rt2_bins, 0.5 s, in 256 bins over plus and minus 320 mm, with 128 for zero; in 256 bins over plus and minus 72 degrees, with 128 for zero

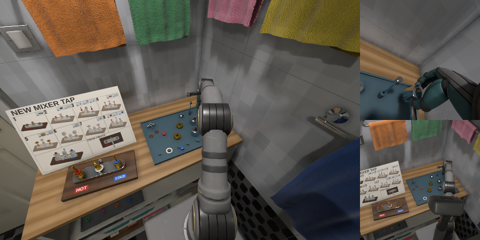R 590 -295 101, 7 -1 -100, 84 -54 6, 26, tips 12 20 104, 20 58 105, 5 59 105. Base. Camera 14 121 624, 65 -32 -69, -45 -90 0

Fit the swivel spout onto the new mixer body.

0 96 173 135 126 131 127 219 128 128 128 128 128 128 128 128 128 128 128 128
